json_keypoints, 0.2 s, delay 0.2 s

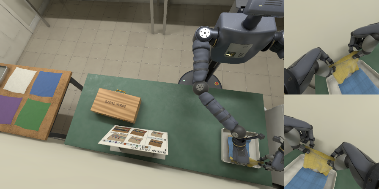R 760 87 950, 19 35 -92, 97 6 22, 0, tips 16 39 124, 16 55 125, 7 44 67, -10 42 60, -22 40 54. L 762 182 952, 17 -36 -92, -97 10 -22, 0, tips 15 -36 124, 17 -52 124, 7 -44 68, -10 -42 60, -21 -40 54. Base. Camera 782 -423 1960, -33 -15 -93, -16 98 -10
{"right": {"points": [737.2, 44.9, 1059.7, 749.9, 86.8, 947.5, 769.3, 88.0, 951.9], "thumb": [15.6, 39.2, 124.1], "index": [16.2, 54.8, 125.1], "middle": [6.8, 43.6, 67.2], "ring": [-9.6, 41.7, 60.3], "little": [-21.8, 40.1, 54.2]}, "left": {"points": [741.6, 224.6, 1061.8, 752.2, 182.6, 949.4, 771.6, 180.5, 953.8], "thumb": [15.5, -36.0, 123.8], "index": [16.7, -51.9, 124.5], "middle": [6.6, -44.1, 68.0], "ring": [-9.8, -41.9, 60.4], "little": [-21.3, -40.4, 54.2]}, "base": [0.0, 0.0, 0.000]}

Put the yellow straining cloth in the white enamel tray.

{"right": {"points": [713.2, 44.7, 1041.8, 732.5, 87.7, 931.0, 751.8, 89.0, 936.7], "thumb": [15.5, 42.8, 123.1], "index": [16.4, 52.4, 124.4], "middle": [6.7, 43.6, 67.3], "ring": [-9.7, 41.8, 60.0], "little": [-21.4, 40.6, 53.7]}, "left": {"points": [718.1, 226.4, 1043.5, 736.1, 182.6, 932.8, 755.1, 180.6, 938.5], "thumb": [15.9, -37.9, 122.9], "index": [17.5, -50.2, 123.9], "middle": [6.6, -44.1, 68.1], "ring": [-9.8, -41.8, 60.6], "little": [-21.0, -40.4, 54.2]}, "base": [0.2, 0.0, 0.000]}
